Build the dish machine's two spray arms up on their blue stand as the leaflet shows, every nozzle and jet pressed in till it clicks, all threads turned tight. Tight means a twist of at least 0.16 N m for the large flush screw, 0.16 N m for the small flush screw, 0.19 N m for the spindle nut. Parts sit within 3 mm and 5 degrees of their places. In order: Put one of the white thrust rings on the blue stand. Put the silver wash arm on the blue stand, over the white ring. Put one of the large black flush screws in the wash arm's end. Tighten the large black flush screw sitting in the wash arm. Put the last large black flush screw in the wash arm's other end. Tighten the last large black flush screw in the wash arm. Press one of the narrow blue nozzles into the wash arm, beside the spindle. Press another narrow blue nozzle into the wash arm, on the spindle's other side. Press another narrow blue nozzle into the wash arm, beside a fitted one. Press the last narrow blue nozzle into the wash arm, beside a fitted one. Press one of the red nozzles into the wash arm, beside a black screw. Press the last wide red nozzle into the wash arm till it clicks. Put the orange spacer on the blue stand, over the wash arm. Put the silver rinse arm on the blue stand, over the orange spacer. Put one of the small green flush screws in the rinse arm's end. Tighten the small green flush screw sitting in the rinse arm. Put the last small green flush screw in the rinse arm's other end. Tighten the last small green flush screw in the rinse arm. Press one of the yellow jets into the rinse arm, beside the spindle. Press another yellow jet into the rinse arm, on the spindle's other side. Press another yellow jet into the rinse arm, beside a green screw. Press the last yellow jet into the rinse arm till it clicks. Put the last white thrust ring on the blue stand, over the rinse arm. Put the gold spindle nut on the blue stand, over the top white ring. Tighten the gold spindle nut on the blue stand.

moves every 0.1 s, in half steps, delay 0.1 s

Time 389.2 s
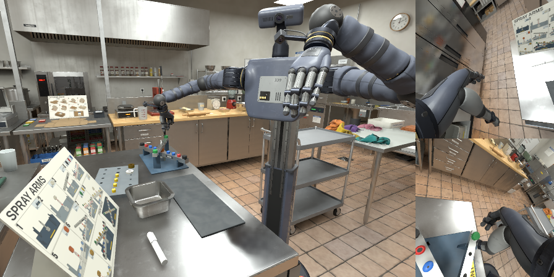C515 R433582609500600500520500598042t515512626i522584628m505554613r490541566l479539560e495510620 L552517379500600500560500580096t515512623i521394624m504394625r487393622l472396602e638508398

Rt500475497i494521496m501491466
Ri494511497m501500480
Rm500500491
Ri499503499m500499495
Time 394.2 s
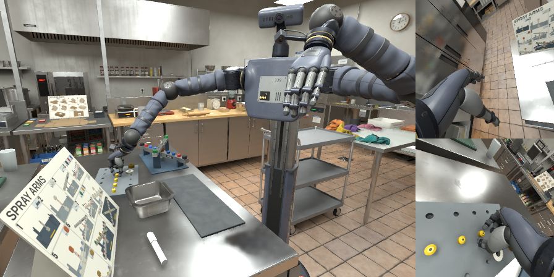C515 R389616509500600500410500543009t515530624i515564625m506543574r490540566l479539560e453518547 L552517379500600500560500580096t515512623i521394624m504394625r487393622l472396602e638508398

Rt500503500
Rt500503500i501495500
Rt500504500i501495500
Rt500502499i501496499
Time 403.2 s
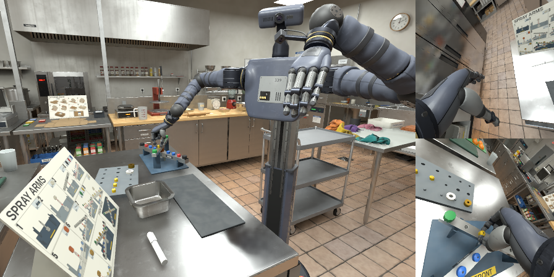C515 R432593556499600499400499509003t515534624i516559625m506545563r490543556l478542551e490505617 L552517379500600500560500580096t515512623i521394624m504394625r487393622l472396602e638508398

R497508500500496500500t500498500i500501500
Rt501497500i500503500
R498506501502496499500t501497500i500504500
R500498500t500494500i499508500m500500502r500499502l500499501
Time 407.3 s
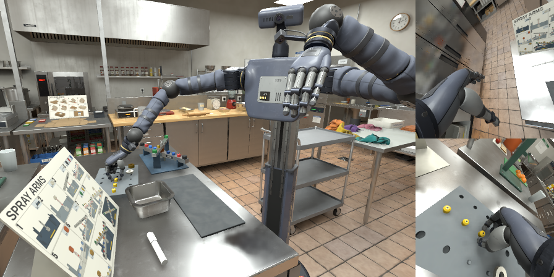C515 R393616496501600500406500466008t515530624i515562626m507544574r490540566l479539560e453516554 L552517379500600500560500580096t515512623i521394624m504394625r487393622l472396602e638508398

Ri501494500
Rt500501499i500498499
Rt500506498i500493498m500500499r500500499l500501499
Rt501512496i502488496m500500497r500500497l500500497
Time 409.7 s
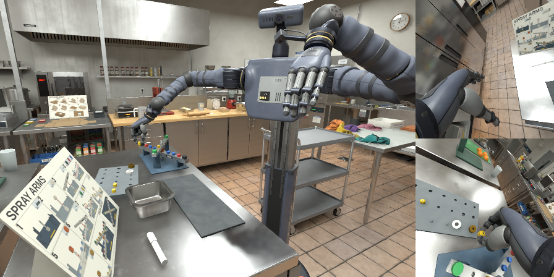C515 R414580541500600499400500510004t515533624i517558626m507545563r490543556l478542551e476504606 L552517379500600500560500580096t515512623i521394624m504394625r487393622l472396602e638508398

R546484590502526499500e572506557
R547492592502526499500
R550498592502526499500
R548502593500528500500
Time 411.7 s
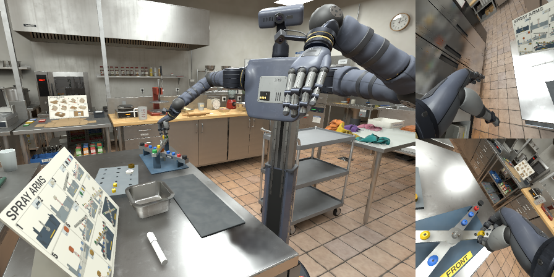C515 R434587586497600503414496551004t516533624i517558626m507545563r490543556l478542551e507504625 L552517379500600500560500580096t515512623i521394624m504394625r487393622l472396602e638508398

R496506501502500503500
R498508501
R498510501501500502500
R498510501
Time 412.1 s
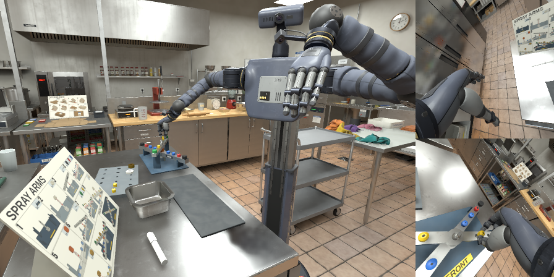C515 R433589586496600504414494551004t516533624i517558626m507545563r490543556l478542551e506505625 L552517379500600500560500580096t515512623i521394624m504394625r487393622l472396602e638508398

R500508500
R502510499
R500510500
R500508500
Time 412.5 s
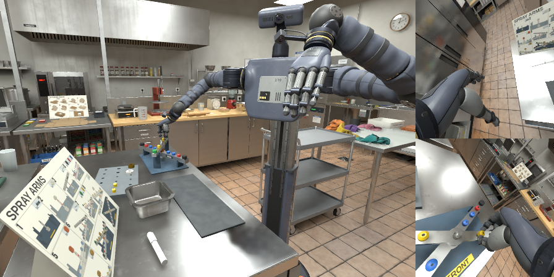C515 R433591586495600504414494551004t516533624i517558626m507545563r490543556l478542551e505506624 L552517379500600500560500580096t515512623i521394624m504394625r487393622l472396602e638508398

R500508500
hold
hold
hold
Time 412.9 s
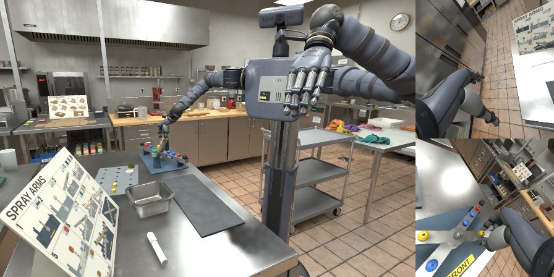C515 R433591586495600504414494551003t516533624i517558626m507545563r490543556l478542551e505506624 L552517379500600500560500580096t515512623i521394624m504394625r487393622l472396602e638508398

Rt503520493i503478490l500500501
R500506500t503525490i504474487
R500510500
R501512502t503526490l501500500
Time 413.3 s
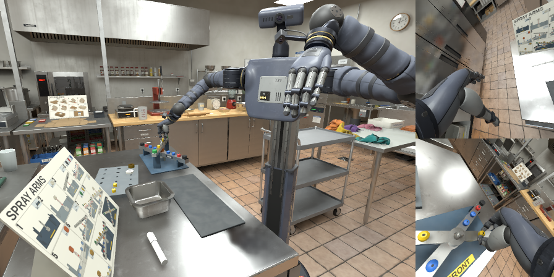C515 R433592586495600504414494551003t517533624i516557625m507545563r490543556l478542551e504506624 L552517379500600500560500580096t515512623i521394624m504394625r487393622l472396602e638508398

R501514502
R501518502
R500522503
R500524503
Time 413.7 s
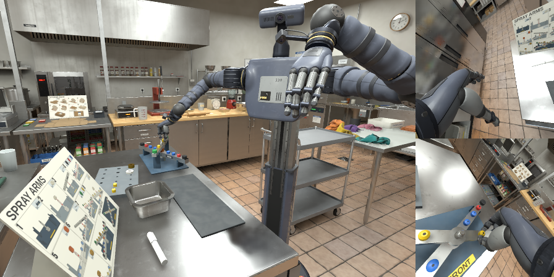C515 R433593586495600504414493551003t517534624i516558625m507545563r490543556l478542551e504506624 L553517379500600500560500580096t515512623i521394624m504394625r487393622l472396602e638508398

R501524502t502526489
R500528503
R494504502
R495502503
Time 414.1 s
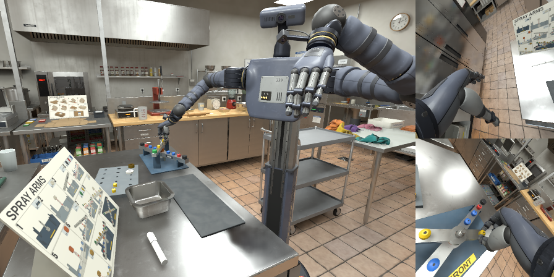C515 R434593586495600504414494551002t516535623i516559625m507545563r490543556l478542551e503506624 L553517379500600500560500580096t515512623i521394624m504394625r487393622l472396602e638508398

hold
hold
hold
hold
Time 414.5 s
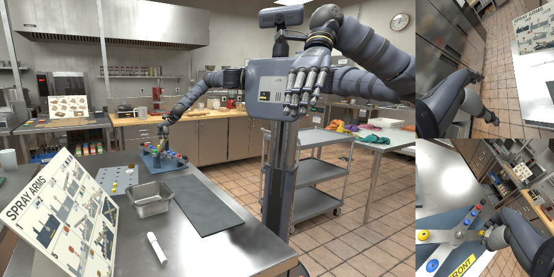C515 R433593586495600504414494551003t516534623i516559625m507545563r490543556l478542551e504506624 L553517379500600500560500580096t515512623i521394624m504394625r487393622l472396602e638508398

R500504500t502520493i504480492
R501504502500498500500t500507498i501493498
R500504500500496500500t500499500i499501500
R499504498500496500500t499498500i498502500
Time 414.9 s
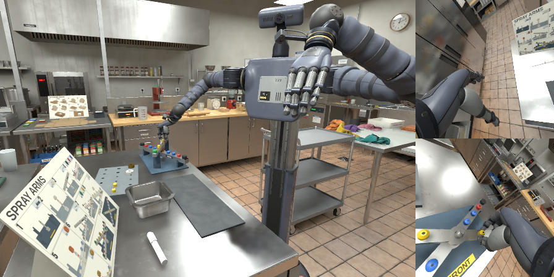C515 R433593586495600504414494550004t517534624i516560626m507545563r490543556l478542551e504506624 L552517379500600500560500580096t515512623i521394624m504394625r487393622l472396602e638508398

Rt500497500i499503500
R500498500500498500500t500496500i500503500
R499474498500496500500t499493500i499506499m500498503r500498503l500498502
R497452492500496500500m500499503r500499503l500499503
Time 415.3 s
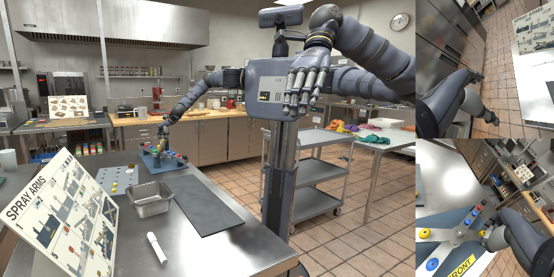C515 R433591586495600504412494548010t516529624i515564625m507545564r490543556l478542551e505505624 L552517379500600500560500580096t515512623i521394624m504394625r487393622l472396602e638508398

R488446462500490500500t499497501m499499507r500498507l500499504
R475450430499480498500i500502501m499500504r500499503l500499503
R465462412500474497500r500497504l501497504e450500481
R462474404500472497500m500500502r500498503l501498503e441508475
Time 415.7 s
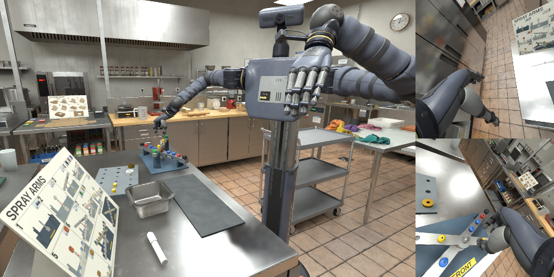C515 R429581573496600503407495536015t515526625i515569626m506544569r490541562l478540556e500503622 L552517379500600500560500580096t515512623i521394624m504394625r487393622l472396602e638508398

R463484401499472498500i500499500m500500502l501499503
R463494401499472498500m500500502r500500502
R463498401499474498500m500500502
R463500401499474498500m500500502r500501501l500501501
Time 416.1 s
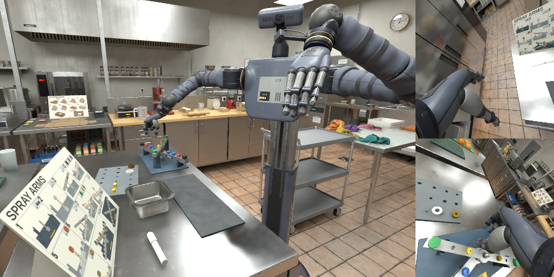C515 R422579551497600502401496516015t515526625i515569626m506543571r490539565l479539559e484504613 L552517379500600500560500580096t515512623i521394624m504394625r487393622l472396602e638508398

R463508401497472500500m500500502r500501501
R463516401497472500500m500500502
R465526405499474498500m500500502
R465534408500474500500
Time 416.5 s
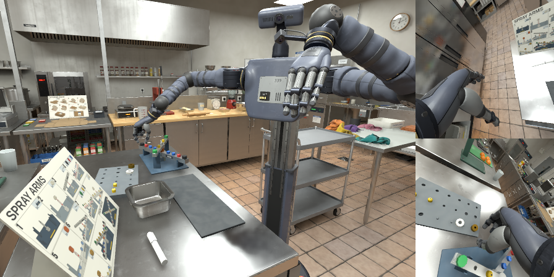C515 R414582529498600501400498495015t515526625i515569626m506543573r490540566l479539559e470504599 L552517379500600500560500580096t515512623i521394624m504394625r487393622l472396602e638508398

R466542409500476500500
R468548412499476498500e446506419
R469552414499476498500e452506414
R468552415500476500500e458508412
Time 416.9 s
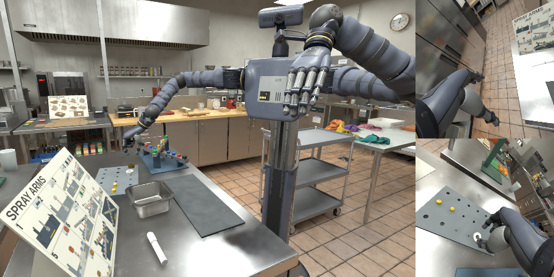C515 R407594506500600500403500475015t515526625i515568626m506543574r490540566l479539560e459505580 L552517379500600500560500580096t515512623i521394624m504394625r487393622l472396602e638508398

R469554417500478500500
R468550420500478500500
R475546432500480500500
R481536448498486501500
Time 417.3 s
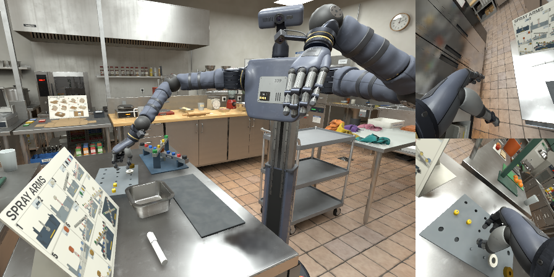C515 R401605490500600501409500460015t515526625i515568626m506543574r490540566l479539560e453510561 L552517379500600500560500580096t515512623i521394624m504394625r487393622l472396602e638508398

R489518471498492501500
hold
hold
hold
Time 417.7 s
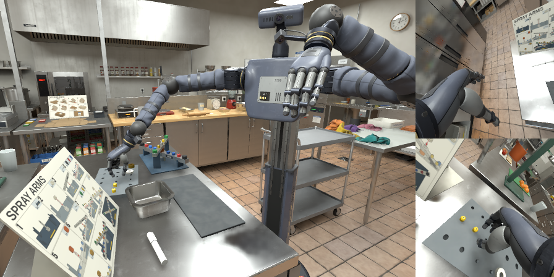C515 R401606487500600500409500458015t515526625i515568626m506543574r490540566l479539560e452511556 L552517379500600500560500580096t515512623i521394624m504394625r487393622l472396602e638508398

hold
hold
R490512492
R481524484
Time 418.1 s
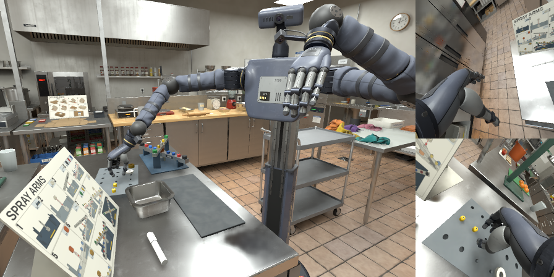C515 R400607487500600500409500458015t515526625i515568626m506543574r490540566l479539560e452512555 L552517379500600500560500580096t515512623i521394624m504394625r487393622l472396602e638508398

R482532481
R485536486
R493534493
R499526498
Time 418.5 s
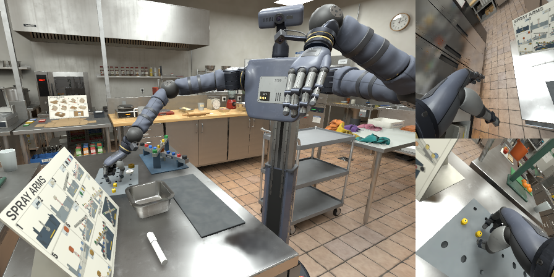C515 R397615483500600500409500458015t515526625i515568626m506543574r490540566l479539560e453517548 L552517379500600500560500580096t515512623i521394624m504394625r487393622l472396602e638508398

R500514500
hold
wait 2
Rt500506500i500493500
R500498500
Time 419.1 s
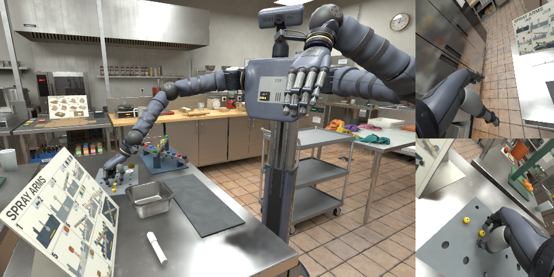C515 R397617483500600500409500458014t515526625i515568626m506543574r490540566l479539560e453518547 L552517379500600500560500580096t515512623i521394624m504394625r487393622l472396602e638508398

Rt500506500i500493500
Rt500505500i501493500
Rt500505500i501493500
Rt500501499i501497499
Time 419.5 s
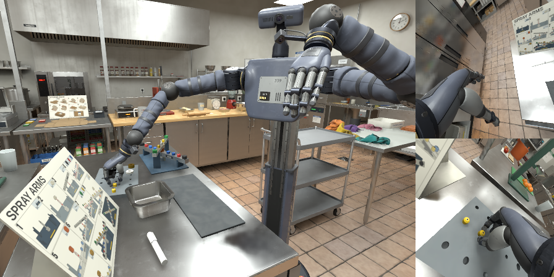C515 R397616483500600500409500458004t515532625i516560627m506543574r490540566l479539560e453518547 L552517379500600500560500580096t515512623i521394624m504394625r487393622l472396602e638508398

Rt500507498i501493497m500500499r500500499l500500499
Rt501512496i502488495m500500497r500500497l500500497
Rt501516495i502485495
Rt502516495i502486495m500500497r500500497l501500497
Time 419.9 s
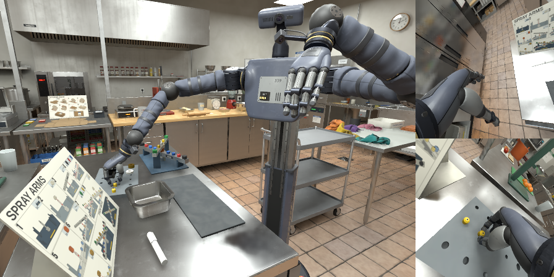C515 R397616483500600500409500458003t515533624i516559625m506543572r490540563l479539557e453518547 L552517379500600500560500580096t515512623i521394624m504394625r487393622l472396602e638508398

Rm500500497r500500497l501501498
Rm500500497l501501498
Rm500500497r500500497l500500498
R500496500m500500497r500500497l500500498
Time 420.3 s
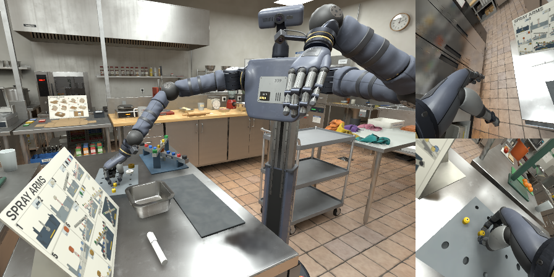C515 R397616483500600500409500458003t515533624i516558626m506543569r490540561l479540555e453518547 L552517379500600500560500580096t515512623i521394624m504394625r487393622l472396602e638508398

R501476502e496478505
R505452507500502500500m500500497r500501498l500501498e495464521
R519442528500506500500e499462554
R534444552500510500500m500500497r499501498l500501498
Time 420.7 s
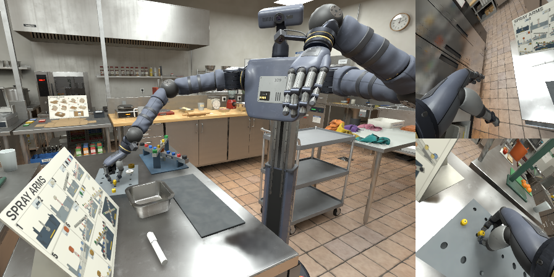C515 R398608486499600500409500460003t515533624i516558626m507544565r491541558l479541552e452512553 L552517379500600500560500580096t515512623i521394624m504394625r487393622l472396602e638508398

R541444566499512498500
R545446571500514497500
R549448573502514499500m500501499r500502499
R548450572500514500500
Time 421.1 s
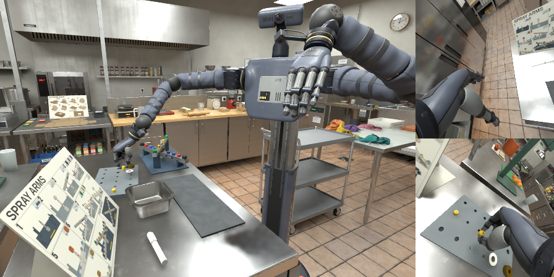C515 R406597499500600500405500468003t515533624i516558626m507544564r490541556l478541551e456506574 L552517379500600500560500580096t515512623i521394624m504394625r487393622l472396602e638508398

R548450572500514500500
R548448572500512497500
R549452573500512497500
R549456578502514499500
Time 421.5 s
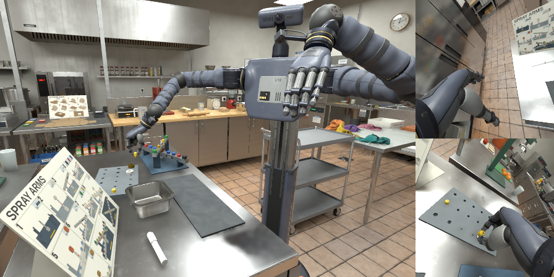C515 R416586515500600500403500477003t515533624i516558626m507545563r490543556l478541551e466504593 L552517379500600500560500580096t515512623i521394624m504394625r487393622l472396602e638508398

R551464579502516499500
R552476581502516499500e571504570
R552500581502516499500e568506562
R549520573499514498500e560502548
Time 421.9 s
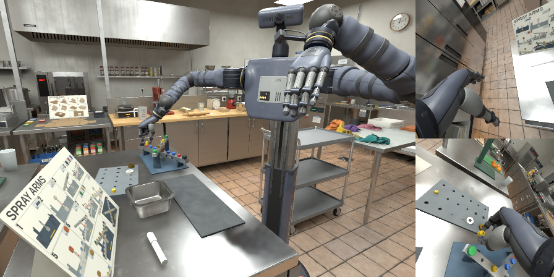C515 R426579533499600500401499489003t515533624i516558626m507545563r490543556l478541551e480505609 L552517379500600500560500580096t515512623i521394624m504394625r487393622l472396602e638508398

R542528563499512498500e548496534
R532526549502508499500e537498525
R516516526502504499500
R505506507
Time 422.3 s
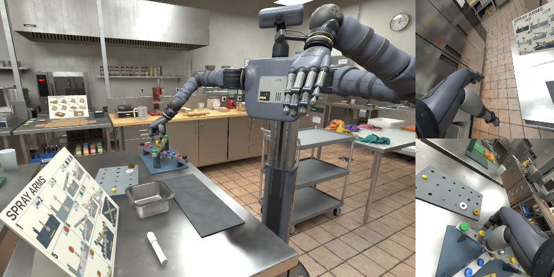C515 R434585546500600500400500497003t515533624i516558626m507545563r490543556l478541551e488504615 L552517379500600500560500580096t515512623i521394624m504394625r487393622l472396602e638508398

hold
R500500500
Rt503516495
R497504500
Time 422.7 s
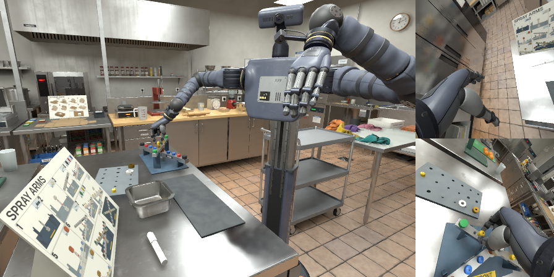C515 R434585546500600500400500497003t515533624i516558626m507545563r490543556l478541551e488504616 L552517379500600500560500580096t515512623i521394624m504394625r487393622l472396602e638508398

R496508498
R495508496
R492508496
R493510497
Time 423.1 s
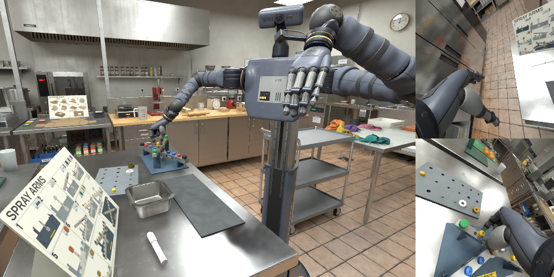C515 R433587545500600500400500497003t516533624i516559626m507545563r490543556l478541551e486504614 L552517379500600500560500580096t515512623i521394624m504394625r487393622l472396602e638508398

R496510498
R498510497
R499510498
R498510501
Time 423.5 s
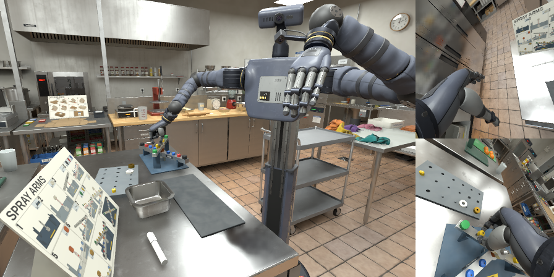C515 R433589545500600500400500497003t516533624i516559626m507545563r490543556l478541551e484504613 L552517379500600500560500580096t515512623i521394624m504394625r487393622l472396602e638508398

R500510500
R500510500
R500510500
hold
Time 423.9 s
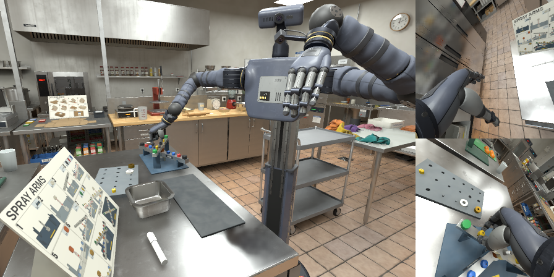C515 R432591545500600500400500497003t516533624i516559626m507545563r490543556l478541551e483504612 L552517379500600500560500580096t515512623i521394624m504394625r487393622l472396602e638508398

hold
R500504500
hold
Rt503518494i503483494
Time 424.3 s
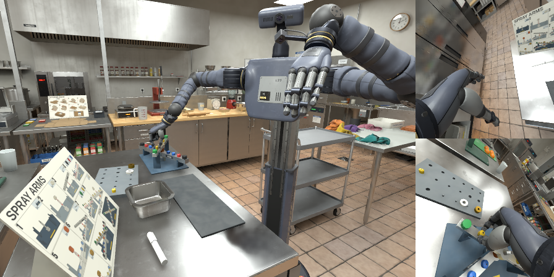C515 R432591545500600500400500497003t516533624i516559626m507545563r490543556l478541551e483504612 L552517379500600500560500580096t515512623i521394624m504394625r487393622l472396602e638508398

R500506500t504526489i505476489
R500508500t504527489i505475489
R501510502i505474488
R501514502
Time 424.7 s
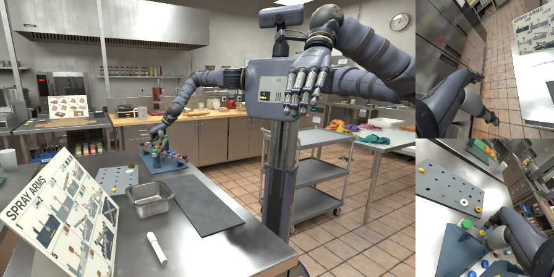C515 R432592545500600500400500497002t516534624i516559626m507545563r490543556l478541551e483504612 L552517379500600500560500580096t515512623i521394624m504394625r487393622l472396602e638508398

R500518500
R500520500
R500522503
R498524501
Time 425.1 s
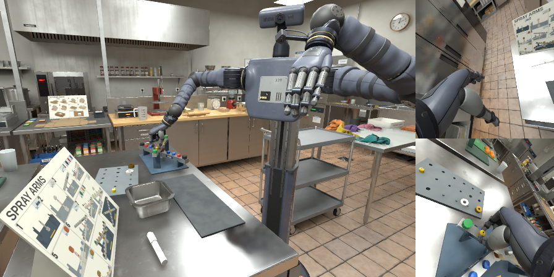C515 R432593545500600500400500497002t516534624i516559626m507545563r490543556l478541551e482504611 L553517379500600500560500580096t515512623i521394624m504394625r487393622l472396602e638508398

R500524500t502526489i505473488
R500528500e482492488
R494504499500500500500e500498500
R496504501500500497500e507504507
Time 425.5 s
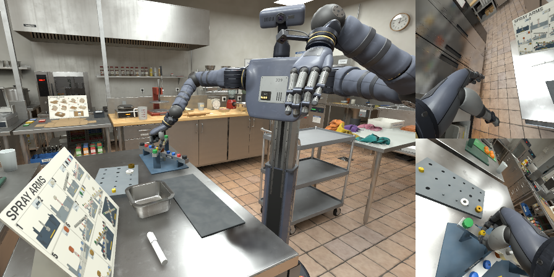C515 R433594545499600500400499497002t515535624i516559626m507545563r490543556l478541551e481504611 L553517379499600500560500580096t515512623i521394624m504394625r487393622l472396602e638508398

hold
R500506500
hold
hold
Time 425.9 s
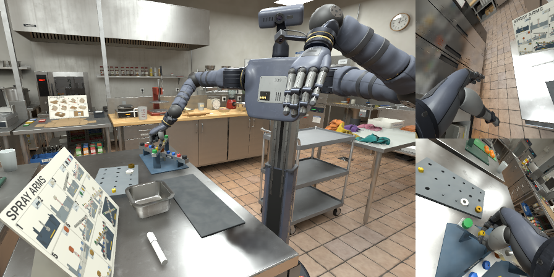C515 R432593545499600500400499497002t515534624i516558626m507545563r490543556l478541551e482504611 L553517379500600500560500580096t515512623i521394624m504394625r487393622l472396602e638508398

R497502500500500500500
hold
hold
hold
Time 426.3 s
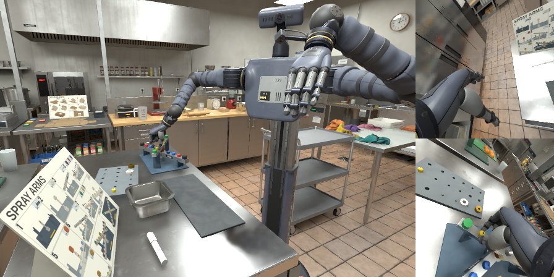C515 R432593545499600500400499498003t515534624i516558626m507545563r490543556l478541551e482504611 L552517379500600500560500580096t515512623i521394624m504394625r487393622l472396602e638508398

hold
R499500498
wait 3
R500504500500498500500t502517495i503484494
R503506500t500503499i500497499
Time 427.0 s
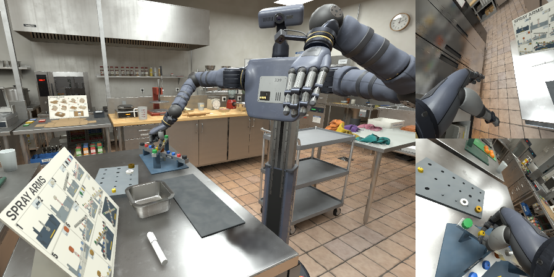C515 R432593545499600500400499497003t515534624i516558626m507545563r490543556l478541551e482504611 L552517379500600500560500580096t515512623i521394624m504394625r487393622l472396602e638508398

R503506500500498497500t500499500i500501500
R503508500500496497500t500497500i499502500
Rt500496500i500502500
R501498502500496500500t500494500i499506499m500500502r500499501l500499501
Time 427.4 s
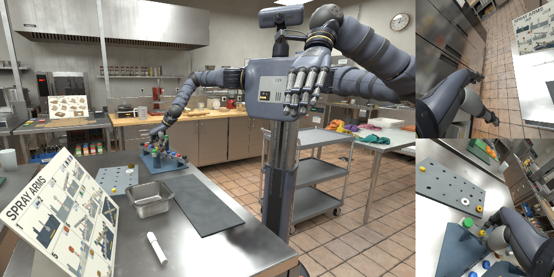C515 R432594545500600500400500495007t515531624i516561626m507545563r490543556l478541551e482504611 L552517379500600500560500580096t515512623i521394624m504394625r487393622l472396602e638508398

R502476499t500493500i499509499m500499505r500499502l501498503
R497454492500498500500t500496500i499508499m500499504r500498506l500498505
R484446467500494500500i499503500m500499507r500499504
R474450438500488500500r500497504
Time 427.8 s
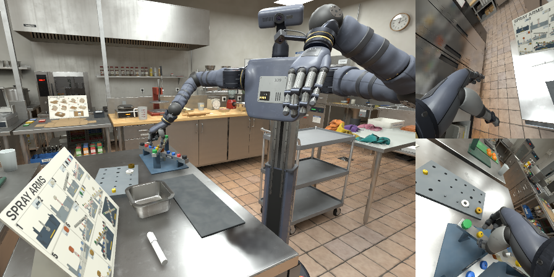C515 R431586542500600500400500492016t515525624i515569625m507543568r490541561l478539555e483503612 L552517379500600500560500580096t515512623i521394624m504394625r487393622l472396602e638508398

R463460419500484500500i500499500m500500505r500498503l501500502
R460474411500482500500r500499503
R459490409500482500500m499500502r500500502l501500502
R461506410500482500500m499500502l500500502
